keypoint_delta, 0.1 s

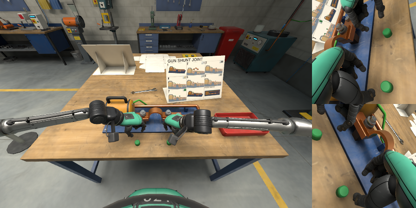R 69 457 264, 1 100 0, -59 0 81, 24, tips 15 20 124, 15 74 125, 7 43 74, -10 41 66, -21 39 59. L -93 455 263, 1 100 -2, -87 0 -50, 24, tips 15 -20 124, 15 -74 125, 6 -43 74, -10 -41 66, -21 -39 59. Base. Head 0 42. Camera 521, 0 70 71, 100 0 0

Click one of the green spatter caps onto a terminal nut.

R501520485499501507496501492t499500500i500500500m500500500r500499500l501500500 L497520483511500496491500508t500500500i500500500m500500500r500500500l500500500 B500500500
